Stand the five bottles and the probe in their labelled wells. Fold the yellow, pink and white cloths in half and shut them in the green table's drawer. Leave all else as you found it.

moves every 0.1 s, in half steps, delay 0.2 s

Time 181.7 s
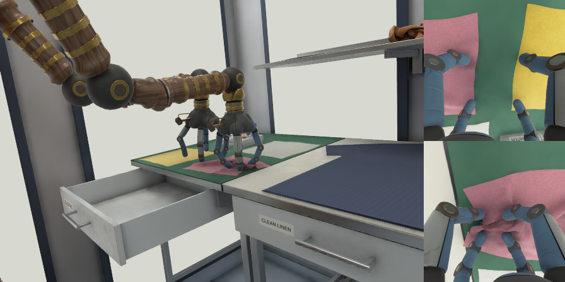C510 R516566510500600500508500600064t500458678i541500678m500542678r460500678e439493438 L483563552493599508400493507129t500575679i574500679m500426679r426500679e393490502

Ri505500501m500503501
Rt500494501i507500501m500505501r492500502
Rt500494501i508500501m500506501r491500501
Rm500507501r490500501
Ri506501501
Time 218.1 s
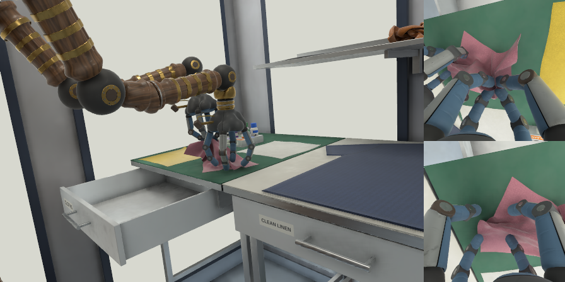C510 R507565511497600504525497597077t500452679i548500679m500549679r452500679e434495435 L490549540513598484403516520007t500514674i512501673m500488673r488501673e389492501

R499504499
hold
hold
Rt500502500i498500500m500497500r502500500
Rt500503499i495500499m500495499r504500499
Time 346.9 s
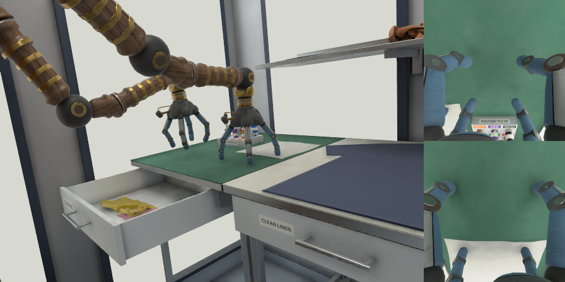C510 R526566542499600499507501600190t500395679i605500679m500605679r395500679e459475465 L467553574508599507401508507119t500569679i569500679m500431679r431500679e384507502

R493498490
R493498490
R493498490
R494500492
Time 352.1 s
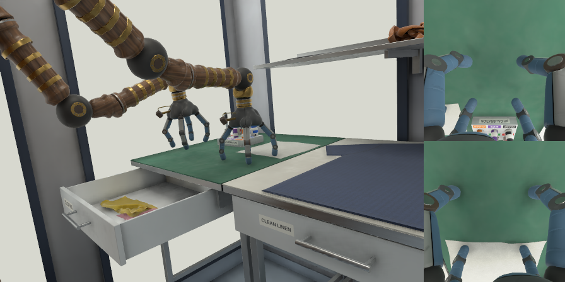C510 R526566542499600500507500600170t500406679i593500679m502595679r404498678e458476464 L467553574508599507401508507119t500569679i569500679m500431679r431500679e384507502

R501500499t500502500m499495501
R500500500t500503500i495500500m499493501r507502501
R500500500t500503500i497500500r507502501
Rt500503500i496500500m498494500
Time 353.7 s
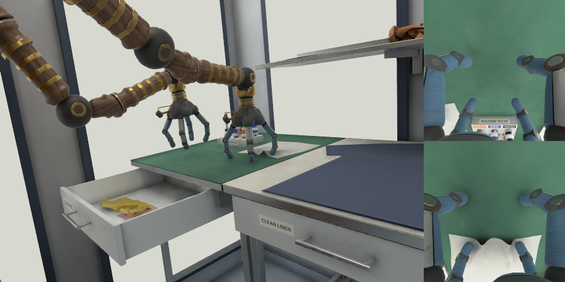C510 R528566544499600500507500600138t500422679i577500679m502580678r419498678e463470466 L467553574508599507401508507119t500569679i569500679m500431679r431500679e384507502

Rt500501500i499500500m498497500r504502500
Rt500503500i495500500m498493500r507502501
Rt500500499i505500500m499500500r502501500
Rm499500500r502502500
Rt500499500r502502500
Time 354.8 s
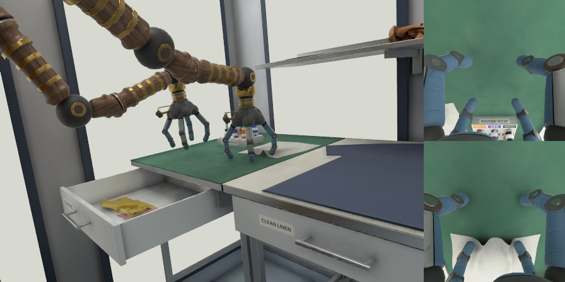C510 R528566544499600500507500600135t500423679i576500679m500577679r421500679e463470466 L467553574508599507401508507119t500569679i569500679m500431679r431500679e384507502

R491502492m499500500r505501500
R490502490r505500500
hold
R493502490m501498500r505499500
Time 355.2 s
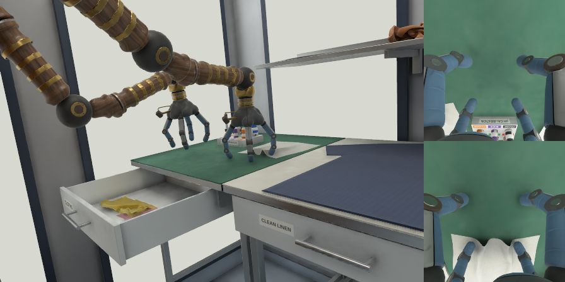C510 R527566544499600500507500600136t500423679i577500679m498578679r422502679e461473466 L467553574508599507401508507119t500569679i569500679m500431679r431500679e384507502

R493502490m502498500r505499500
Rm503497500r505498500
hold
Rm503497500
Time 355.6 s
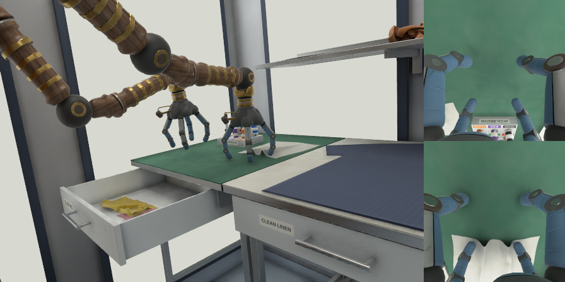C510 R527566543499600500507500600136t500423679i577500679m498578679r423502679e460474465 L467553574508599507401508507119t500569679i569500679m500431679r431500679e384507502

Rr504498501
Rm502497500r504497501
Rm502497500
R494502492m500499500
hold
R494502492m499501500r504496500
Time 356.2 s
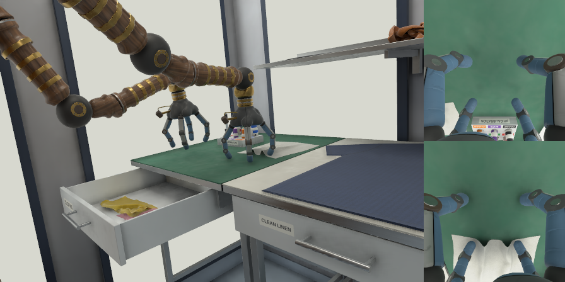C510 R527566543500600500507500600133t500423679i577500679m501576679r424501679e460474465 L467553574508599507401508507119t500569679i569500679m500431679r431500679e384507502

R493502490
R493502490
R491502492r503496500
R490502490
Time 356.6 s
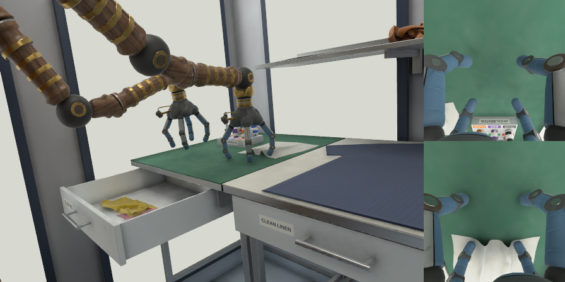C510 R526566543500600500507501600135t500423679i577500679m500577679r424501679e459475465 L467553574508599507401508507119t500569679i569500679m500431679r431500679e384507502

R491502489
R493502490
R493502490
Rr502498500
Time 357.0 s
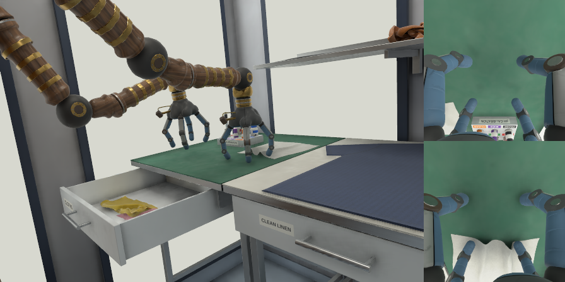C510 R525566542500600500507500600135t500423679i577500679m500577679r424499679e457477464 L467553574508599507401508507119t500569679i569500679m500431679r431500679e384507502

R494502492
hold
hold
Rr503498500
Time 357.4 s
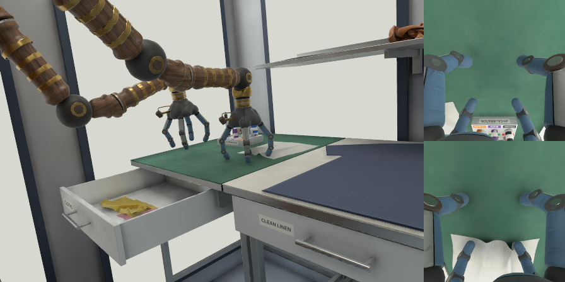C510 R525566541499600500507500600135t500423679i577500679m499577679r423499679e457478464 L467553574508599507401508507119t500569679i569500679m500431679r431500679e384507502

hold
Rm501498500
R497500494499500504500
R498496493503500508500
R498494496506504511500t500499500i502500500m501500501r501499501
R499496499503508508500m500502500
R496498502500510506500t500498500i503500500m500504500r499499501
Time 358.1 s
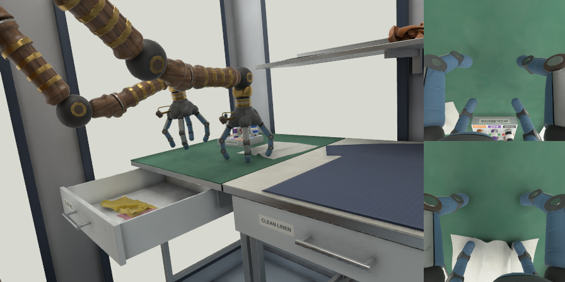C510 R525565541497600501507499600134t500423679i577500679m500576679r423500679e458477463 L467553574508599507401508507119t500569679i569500679m500431679r431500679e384507502

R494500503500512506500t500498500
R495500506500514503500t500497500i503500500m500504500r497499500
R495502506500516503500t500497500r497499500
R493502505499514501500t500497500i503500500m500503500r496499500
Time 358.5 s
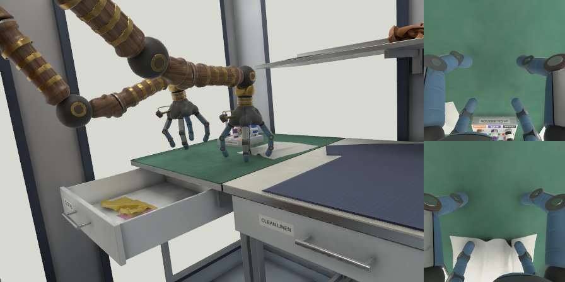C510 R524565543494600502515498599139t500421679i579500679m500580679r421500679e459475465 L467553574508599507401508507119t500569679i569500679m500431679r431500679e384507502

R494502503496510502500
R496504502494508500500
R496506499494504497500r498499500
R496506496494500497500
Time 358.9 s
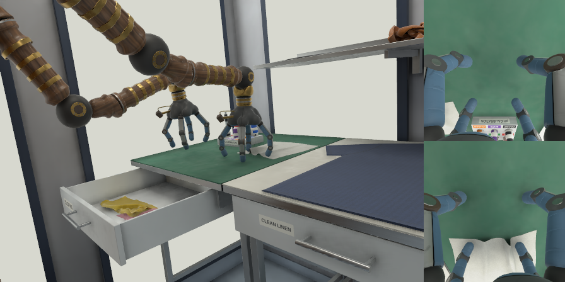C510 R524565545495600501523501597145t500417679i582500679m500583679r418500679e461471467 L467553574508599507401508507119t500569679i569500679m500431679r431500679e384507502

R497502494497500500500
Rr499500500
Rr501501500
R495502493m499500500
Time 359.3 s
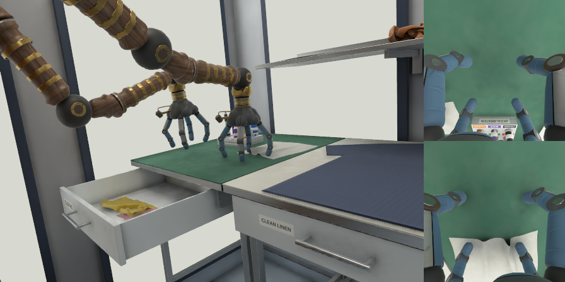C510 R524566545497600498524502597146t500417679i582500679m501583679r416499679e461470467 L467553574508599507401508507119t500569679i569500679m500431679r431500679e384507502

hold
Rr501501500
R494502492m498500501
R493502490
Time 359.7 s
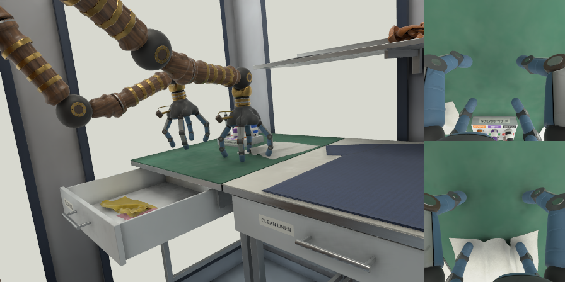C510 R524566545498600498524502597146t500417679i582500679m501583678r416500679e461471467 L467553574508599507401508507119t500569679i569500679m500431679r431500679e384507502

R491502489r502500500
R490502490
R490502490
R491502489m501497500
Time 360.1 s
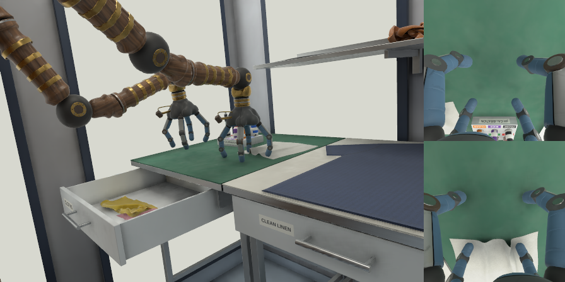C510 R523566544498600499524502597148t500417679i582500679m498585679r416501679e459473466 L467553574508599507401508507119t500569679i569500679m500431679r431500679e384507502

R491502489m501496500
R491502489r503498501
R491500489m502495500
hold
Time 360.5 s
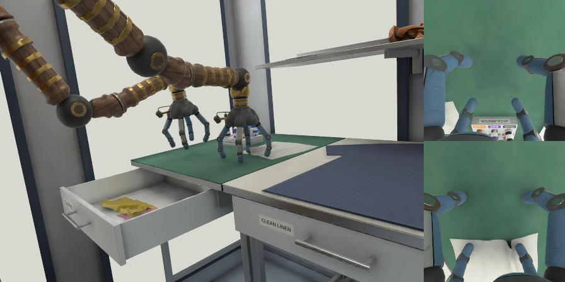C510 R522566544498600498524502597148t500417679i582500679m498585679r416502679e457475466 L467553574508599507401508507119t500569679i569500679m500431679r431500679e384507502

hold
Rr503497500
Rm501498501
Rr503497500
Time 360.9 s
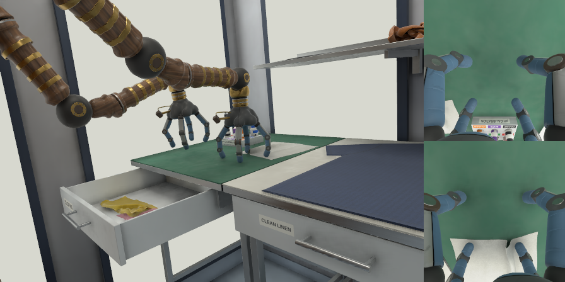C510 R521566543498600498524503597145t500417679i582500679m500582679r417501679e457476465 L467553574508599507401508507119t500569679i569500679m500431679r431500679e384507502

hold
Rm502498500
hold
R494502495t500499500i501500500m502499500r500499500
R490502490
R485502486i502500500m502500500r499500500
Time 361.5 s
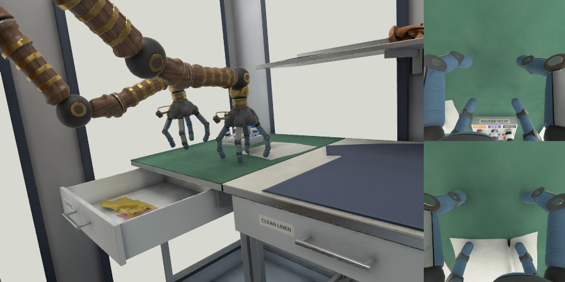C510 R521566543497600498524502597145t500417679i582500679m500582679r418499679e456476465 L467553574508599507401508507119t500569679i569500679m500431679r431500679e384507502

R485502486t500499500m501500500r499500500
R484502488t500498500i502500500m501501500r498500500
R485502489r499499501
R487502488t500498500i502500500m501502501r499499501
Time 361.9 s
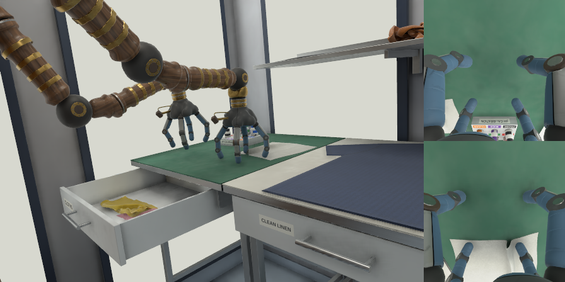C510 R519566542498600498524502597148t500416679i584500679m500584679r416500679e453480464 L467553574508599507401508507119t500569679i569500679m500431679r431500679e384507502

R487502488t500499500r500498501
R485502486t500499500i502500500m501501501r500498500
R484502488t500499500m502500500
R485502489t500498500i502500500r500498500
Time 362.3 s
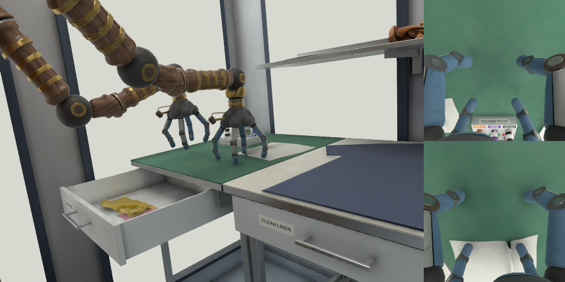C510 R517566540498600498524502597154t500414679i586500679m499588679r412501679e450483462 L467553574508599507401508507119t500569679i569500679m500431679r431500679e384507502

R485502489
R487502488t500498500i502500500m502499500r500498500
R487502488t500499500e493498505
R487502488t500499500i502500500m502499500e493498505
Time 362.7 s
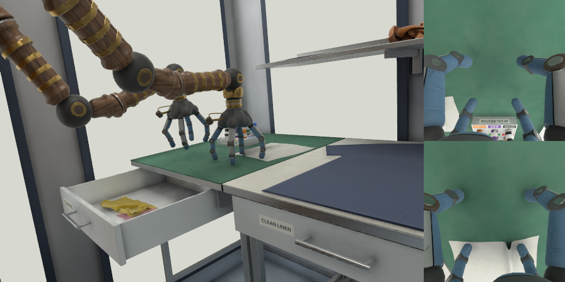C510 R515566539498600498524502597157t500412679i587500679m500589679r411500679e447486460 L467553574508599507401508507119t500569679i569500679m500431679r431500679e384507502

R485502489t500499500
R485502489t500498500m501500501r501499501
R485500489i501500500
R487500488t500498500i502500500m501500501r500499501
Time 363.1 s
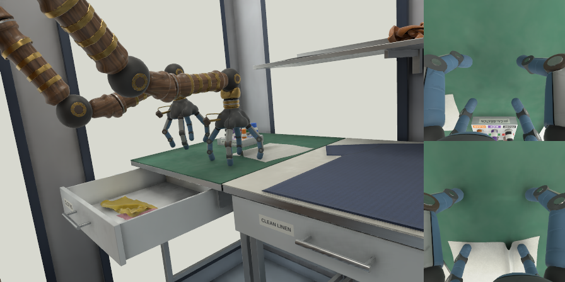C510 R512566537498600498524502597160t500411679i589500679m501590679r410500679e444488460 L467553574508599507401508507119t500569679i569500679m500431679r431500679e384507502

R487502488t500499500
R485502489t500499500i502500500
R485502489t500499500m501498500
R487502488t500498500i502500500m501499500r501499500
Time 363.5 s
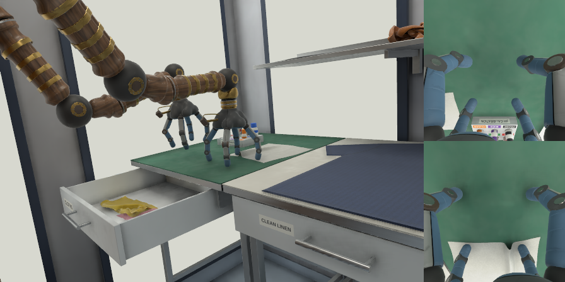C510 R510566535498600498524502597164t500409679i591500679m500593679r407500679e442490458 L467553574508599507401508507119t500569679i569500679m500431679r431500679e384507502

R487502488
R487502491i502500500r501499500
R487502491t500499500
R487502488t500499500i502500500m501500501r501499501
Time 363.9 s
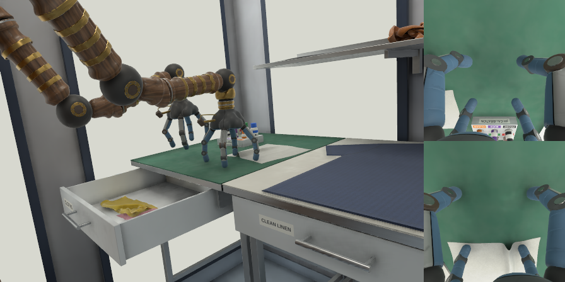C510 R507566534498600498524502597167t500407679i592500679m500594679r406500679e440493456 L467553574508599507401508507119t500569679i569500679m500431679r431500679e385507502

R487500488t500499500
R485500489t500498500r500498501
R485502489r501498500
R488502489i502500500m501499500r499499500
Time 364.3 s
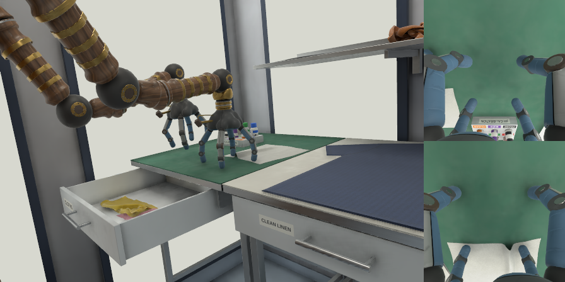C510 R505566532498600498524502597170t500406679i594500679m500596679r405500679e437495454 L467553574508599507401508507119t500569679i569500679m500431679r431500679e385507502

R488502489t500499500
R488502492
R493500493m502497501r501500500
Rr502500500
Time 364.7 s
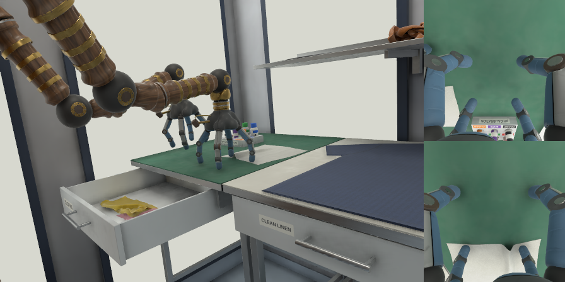C510 R503566531498600498524502597173t500404679i596500679m499597679r403500679e436496453 L467553574508599507401508507119t500569679i569500679m500431679r431500679e385507502

hold
Rm502496501r502500500
R496502496r501500500
R491502492
R485502489t500499500i501500500m502497501r500499500
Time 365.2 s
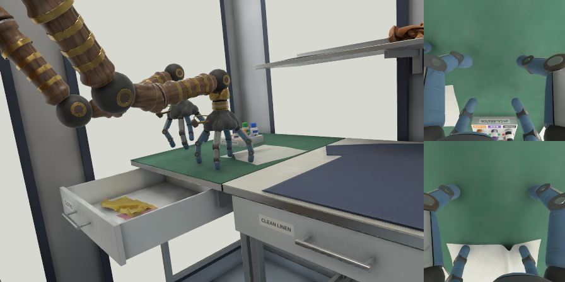C510 R502566530497600498524502597174t500404679i596500679m500597679r404500679e436497452 L467553574508599507401508507119t500569679i569500679m500431679r431500679e385507502

R484500488499498501500r500499500
R483500489t500498500i502500499m502497500r499499500
R484502491t500499500r499500500
R487502491499498501500t500499500i502500500m501499500r498500500
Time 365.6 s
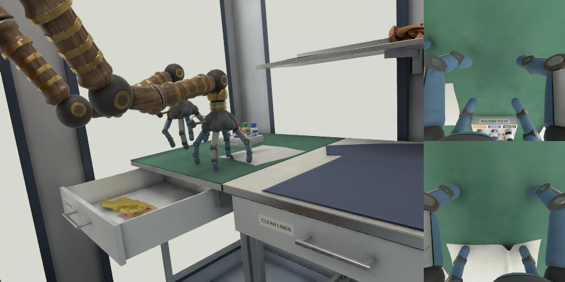C510 R500566529497600498524502597174t500403679i596500679m500597679r403500679e433499450 L467553574508599507401508507119t500569679i569500679m500431679r431500679e385507502

R485500489
R484500491t500499500i501500500m501500501
R484500491499498501500t500499500
R485500489t500499500i501500500m501500501r500499501
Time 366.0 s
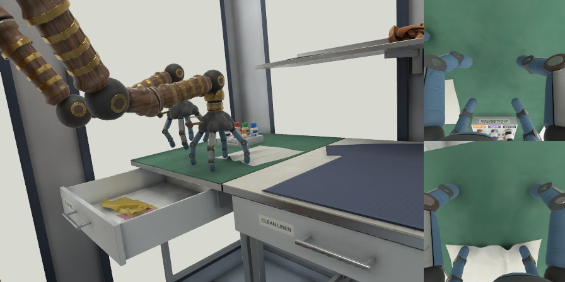C510 R497566527497600498523502597177t500402679i599500679m500598678r400500678e432501448 L467553574508599507401508507119t500569679i569500679m500431679r431500679e385507502

R485500489t500499500
R484500491499498501500t500499500i502500500m501499501r500500501
R484500491t500499500
R485500489t500499500i501500500m501499501r501499501
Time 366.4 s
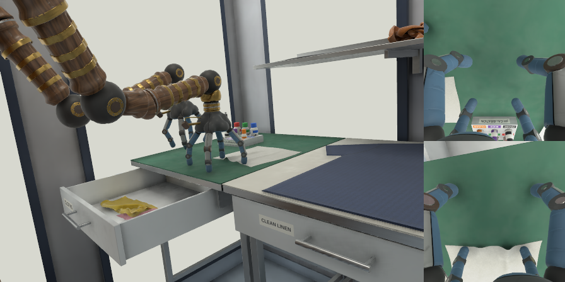C510 R494566526497600498522502597181t500400679i600500679m500601679r398500679e430502446 L467553574508599507401508507119t500569679i569500679m500431679r431500679e385507502

R485502489499498501500
R484502491t500499500i501500500m502498501r500499500
R484500491
R484500491t500499500i501500500m503498501
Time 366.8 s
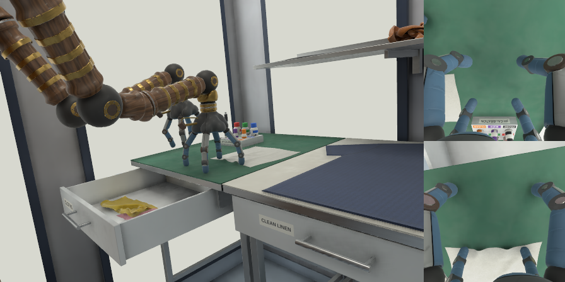C510 R491566524498600498521502598185t500399679i601500679m499603679r397500679e428504443 L467553574508599507401508507119t500569679i569500679m500431679r431500679e385507502

R485500489499498501500t500499500i501500500
R485500489t500499500i502500500r500500501
R484500491499498501500t500499500i501500500
R484500491t500499500i501500500m501498501r500499501
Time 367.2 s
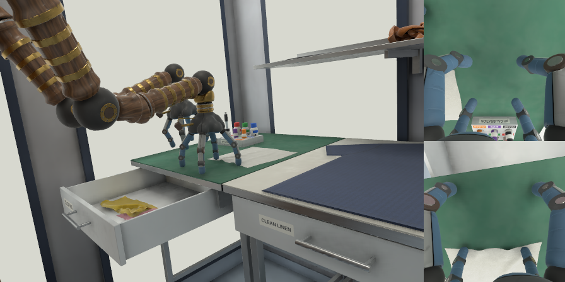C510 R488566523497600498521502598187t500397679i603500679m500604679r396500679e426506441 L467553574508599507401508507119t500569679i569500679m500431679r431500679e385507502

R484502491499498501500t500499500
R488502492
Rr501500500
R497500497
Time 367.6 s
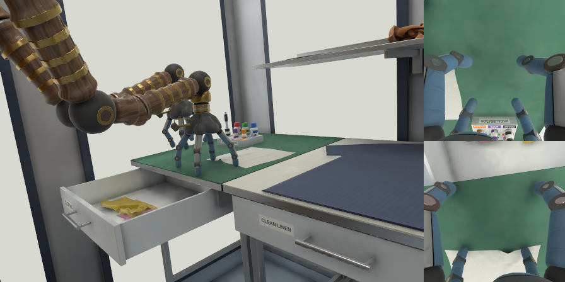C510 R486566521497600498520502598190t500396679i604500679m499605679r395499679e425507439 L467553574508599507401508507119t500569679i569500679m500431679r431500679e385507502

R497500497
Rm502496501
R497498497t500501500i499500500m501497501r502500500
R497496497 L499496499
R499492499t500501500m500499500r500501500 L499494499
R499484499t500504502i493500502m500493502r505500502 L500492497
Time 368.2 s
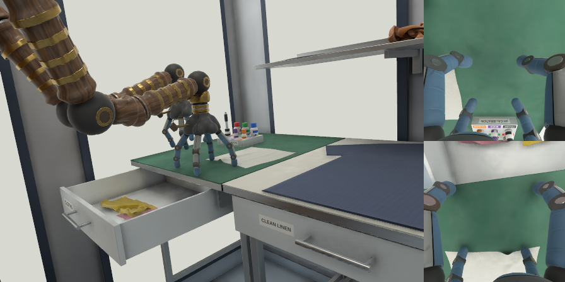C510 R485566521497600498520502598189t500396679i603500679m500605679r397500679e425507439 L467553574508599507401508507119t500569679i569500679m500431679r431500679e385507502

R500478500t500510502i484500503m500484503r515500503 L500492497
R501474499t500503500i497500500m500498500r503500500 L501490499
R506474497t500500498i500500498m500500498r499500498 L501490499
R514476497t500499499i503500498m500502498r498500498 L506490497
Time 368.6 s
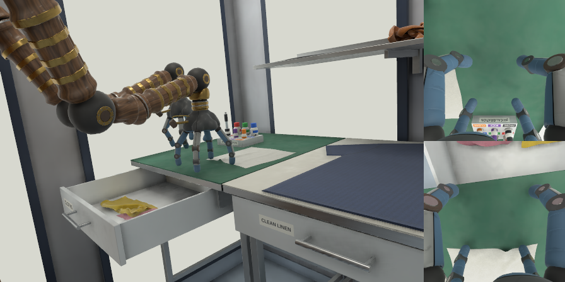C510 R485562521497600498520503598171t500404680i593500681m500594681r406500681e425507440 L467552575508599507401508507119t500569679i569500679m500431679r431500679e385507502

R523480496500498497500t500502500i498500499 L510490498499502501500t500499500
R531482496t500505500m500497500r503500500 L514490499
R539484496501498499500t500506500i495500500m500496500r504500500e514486521 L517492499t500498500i497500500m500503500r503500500
R542486496 L518494498500502500500t500499500i499500500m500501500r501500500
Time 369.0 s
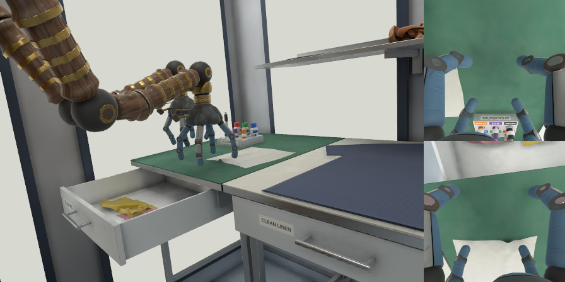C510 R490557521498600498519503598171t500404679i594500679m500595679r404500679e427505441 L469550575508600506401507508118t500569679i569500679m500431679r431500679e387505503

R542486496503500497500i495500500m500496500r504500500 L520492499t500498500i498500500m500502500r503500500
R544484494501500496500t500501500m500496500r504500500 L520492499500502503500t500499500i500500501m500501500r500500499
R544484494501498496500t500502500i495500500m500496500r504500500 L518492498500502503500t500498500i497500500m500503500r503500500
R542486496t500503500m500496500r504500500 L520492499500502500500t500499500i499500500m500501500r500500501
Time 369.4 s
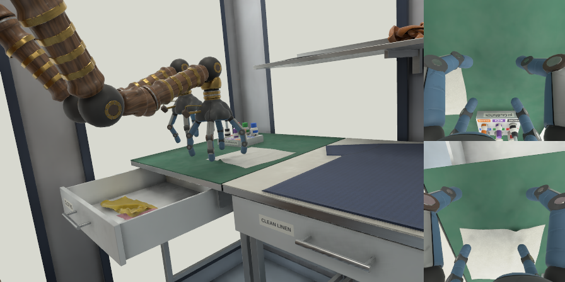C510 R499554520499600499518501598162t500409679i589500679m500591679r409500679e431503445 L473549575507600506401506510115t500567679i567500679m500433679r433500679e391503505

R542488496503500497500t500503500i495500500m500496500r504500500 L518492498500502500500r501500500
R544486497503500497500t500503500m500496500r504500500 L517492499
R545484495501498496500t500507500i495500500m500496500r504500500 L517492499499502501500t500499500i499500500m500501500
R542486496501498496500t500504500m500496500r504500500 L520492499
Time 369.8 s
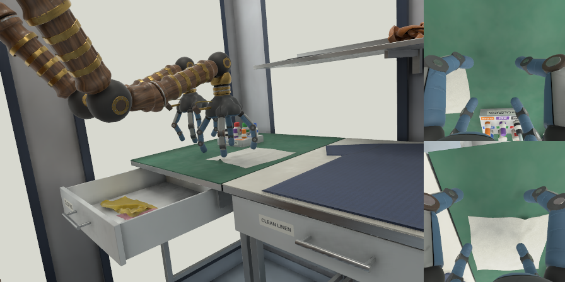C510 R509552520501600500517500598154t500412679i584500679m500586679r414500679e436501447 L478548575506600505401505511113t500566679i566500679m500434679r434500679e394500506

R542486496t500507500i495500500m500496500r504500500 L520492499500502500500t500498500i497500500m500503500r502500500
R541486497t500502500i496500500m500496500r504500500 L523492499500502500500t500495499i493500499m500507499r508500499
R541488497501500499500t500506500i495500500m500496500r504500500 L524494498499502501500t500498500i498500500m500502500r502500500
R540492499t500502500i496500500m500496500r504500500 L528496496500502503500i501500500m500499500r499500500
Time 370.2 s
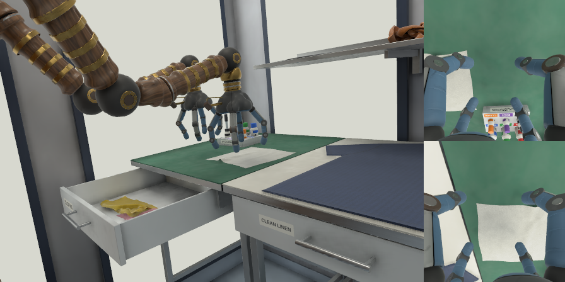C510 R519549519502600500516499599142t500419679i579500679m500581679r418500679e441497449 L482546575505600505401505512107t500564679i563500679m500437679r437500678e398497508

R538494500t500506500i495500500m500495500r504500500 L531496496500502503500
R537494501499500499500t500507500i495500500m500495500r504500500 L532498495i501500500m500499500
R538492503i495500500m500495500r505500500 L532496497500500503500t500499500r500500501
R537494501499500499500i496500500m500495500r505500500 L531498496m500501500
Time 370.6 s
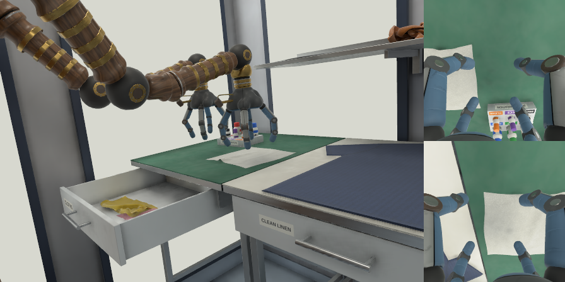C510 R528548519503600500516499599131t500426679i573500679m500576679r423500679e447493452 L489546575503600504401502514107t500563679i563500679m500437679r437500678e404492510

R537494501t500504500i495500500m500495500r505500500 L532498495499502501500t500498500i498500500m500502500r502500500
R537494501499500501500t500504500i496500500m500495500r505500500 L534498496499502501500t500495499i493500499m500507499r508500499
R537492501t500505500i495500500m500495500r505500500 L534496496500502503500t500499500i499500500m500501500r502500500
R537494501t500505500i495500500m500495500r505500500 L532496495
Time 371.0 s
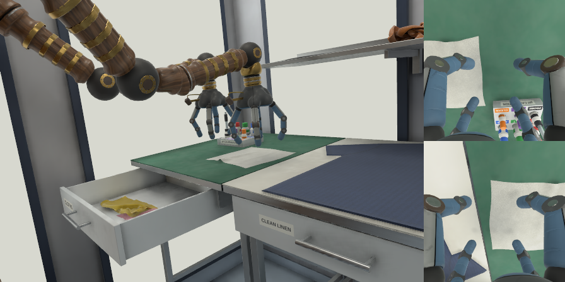C510 R537547520502600499516501599119t500431679i568500679m500570679r429500679e454488455 L497546574501600503401500514102t500561679i561500678m500439678r439500679e410485512

R534496502499502499500t500505500i495500500m500495500r505500500 L531498496500500503500i502500501
R533494500t500504500i496500500m500495500r505500500 L527498498
R524494501t500503500i497500500m500495500r505500500 L521496498i499500500m500500501
R516494501500500500500m500498500r502500500 L511498497500502500500i499500500
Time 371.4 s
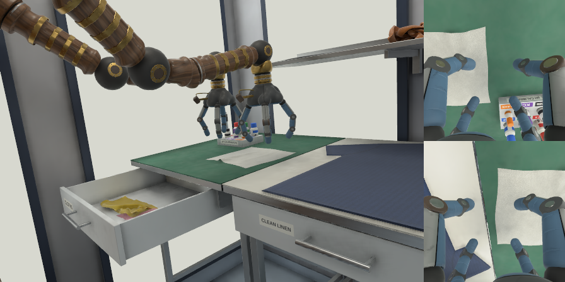C510 R545547521502600498517502599108t500437679i563500679m500564679r435500679e461482457 L504546574498600503401497515103t500561679i562500679m500439679r439500679e417477515

R506496500t500506499i492500499m500492499r508500499 L506496497m500501500
Rt500501500i499500500m500498500r502500500
Rr501500500
Rm500502500
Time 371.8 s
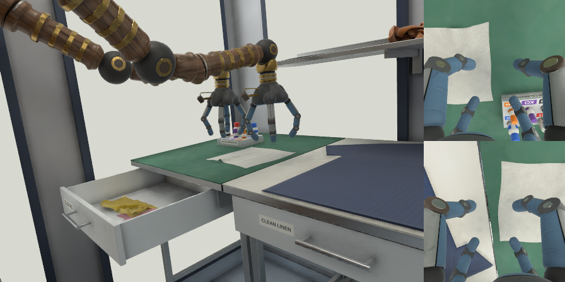C510 R547546521502600498517502599098t500441679i558500678m500559679r440500679e463480458 L506546573498600503401497516102t500561679i561500679m500439679r439500679e418475516

hold
Ri501500500
R499498499
L496498499
R497498500
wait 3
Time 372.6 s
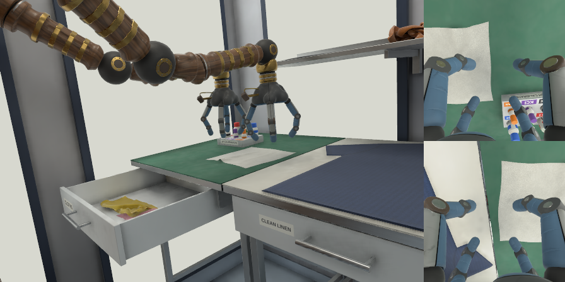C510 R547546521502600498517502599101t500440679i560500679m500560679r440500679e463480458 L506546573498600503401497516102t500561679i561500679m500440679r439500679e418475516

R499502499 L497502497
R499514499e506502508 L497514497e510500507
R499530499e506520508 L497530500e509516508
R497544497e507532504 L497544500e507528510
R499548499e509534503 L497548500e506528508
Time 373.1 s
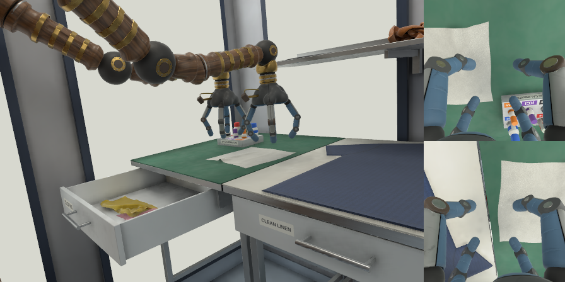C510 R547549521502600498517502599101t500440679i560500679m500560679r440500679e463483458 L506549573498600503401497516102t500561679i561500679m500440679r439500679e418478515

R499544499e509532503 L497544497e507528507
R497534497e509532503 L497534497e507528507
R496520499e507530504 L497520497e507526507
R496508499
